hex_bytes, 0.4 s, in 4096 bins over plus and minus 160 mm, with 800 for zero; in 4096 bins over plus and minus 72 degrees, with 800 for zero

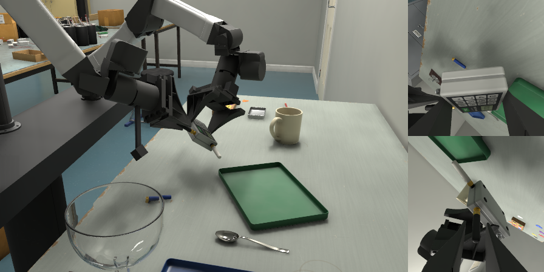R -48 303 795, 72 42 55, -69 48 54, 27. L -14 337 866, -29 72 -63, 71 60 36, 65. Camera 448, 0 38 92, 100 0 0

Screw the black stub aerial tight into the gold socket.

8097F17E76B681031FA2A80080080080080080046D
